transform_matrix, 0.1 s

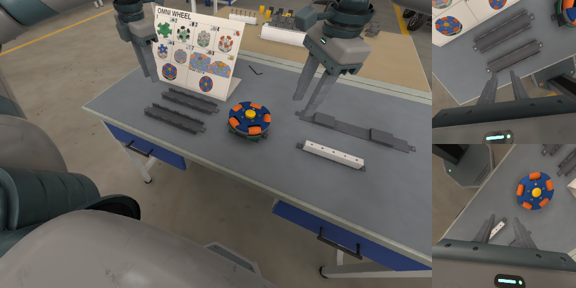R 540 -4 222, 0 0 -100, 82 57 0, 50. L 510 475 184, 0 0 -100, -30 -95 0, 35. Base. Camera 122 36 522, 54 27 -80, 45 -89 0
right matrix: -0.567 0.823 0.004 0.540 0.823 0.567 0.000 -0.004 -0.002 0.003 -1.000 0.222; gripper: 0.050
left matrix: 0.952 -0.305 0.001 0.510 -0.305 -0.952 -0.004 0.475 0.002 0.003 -1.000 0.184; gripper: 0.035
base: 0.000 0.000 0.000

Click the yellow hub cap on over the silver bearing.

done
